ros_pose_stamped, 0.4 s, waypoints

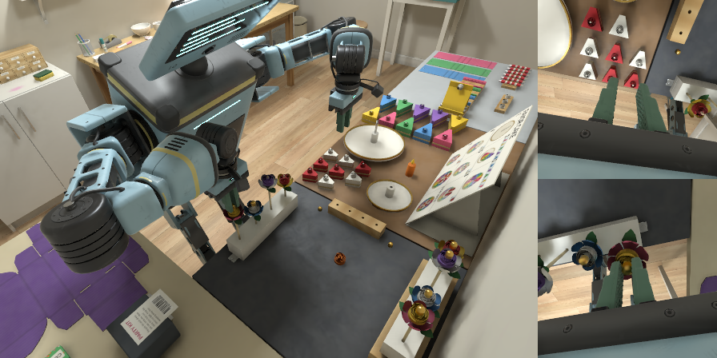R 294 -120 203, 1 0 -100, 0 -100 0, 13. L 375 293 249, 0 1 -100, 0 -100 -1, 24. Base. Camera 763 -462 819, -50 53 -68, 76 64 -7
right_pose: {position: {x: 0.2937, y: -0.1204, z: 0.2031}, orientation: {x: -1.000, y: 0.000, z: -0.005, w: 0.002}}
right_gripper: {position: 0.0127}
left_pose: {position: {x: 0.3750, y: 0.2926, z: 0.2485}, orientation: {x: -1.000, y: 0.002, z: 0.002, w: 0.005}}
left_gripper: {position: 0.0243}
base: {forward: 0.0000, left: 0.0000, turn_left: 0.000}

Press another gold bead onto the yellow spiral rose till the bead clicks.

right_pose: {position: {x: 0.2931, y: -0.1221, z: 0.2031}, orientation: {x: -1.000, y: -0.001, z: -0.002, w: 0.000}}
right_gripper: {position: 0.0000}
left_pose: {position: {x: 0.3762, y: 0.2922, z: 0.2486}, orientation: {x: -1.000, y: 0.002, z: 0.002, w: 0.005}}
